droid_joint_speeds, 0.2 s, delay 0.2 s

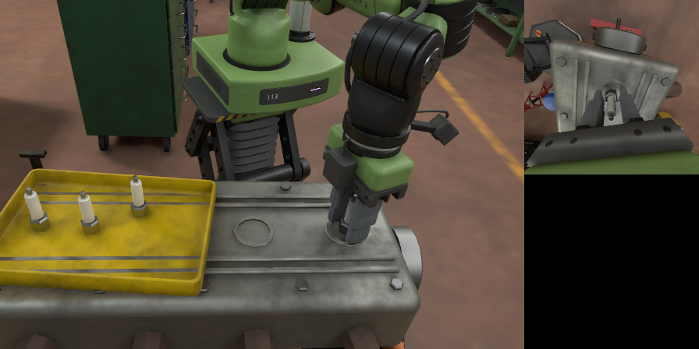R joints 11 68 21 32 69 69 20, 538 -125 19, 0 0 -100, 100 -2 0, 30. Torso joints 331. Camera 818 -421 398, -67 39 -63, 45 89 7

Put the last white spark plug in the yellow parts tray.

[0.00, 0.00, 0.00, 0.00, 0.00, 0.00, 0.00, 1.00, 0.000]
